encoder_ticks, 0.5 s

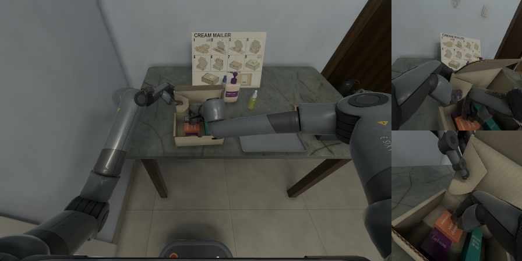R joints 75 45 -98 98 30 -40 94, 621 17 801, 5 19 -98, 97 24 10, 0, tips 16 45 122, 24 51 125, 6 47 121, -13 48 118. L joints 23 15 -9 101 49 -60 30, 649 65 906, 4 -77 -64, -99 8 -15, 8, tips 17 -36 121, 25 -62 124, 6 -60 124, -14 -58 121. Torso joints 582. Base. Head 0 50. Camera 123 0 1333, 65 0 -76, 0 -100 0
2906,2555,937,3166,2392,1592,3116,0,16,45,122,24,51,125,6,47,121,-13,48,118,2311,2220,1949,3199,2606,1360,2391,8,17,-36,121,25,-62,124,6,-60,124,-14,-58,121,582,0,0,2048,2049,2616

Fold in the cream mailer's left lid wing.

2886,2547,933,3149,2384,1609,3122,0,22,76,103,22,30,113,6,41,119,-14,52,121,2299,2231,1961,3214,2622,1349,2386,65,17,-7,122,27,-89,124,6,-84,123,-16,-79,121,581,0,0,2048,2049,2614
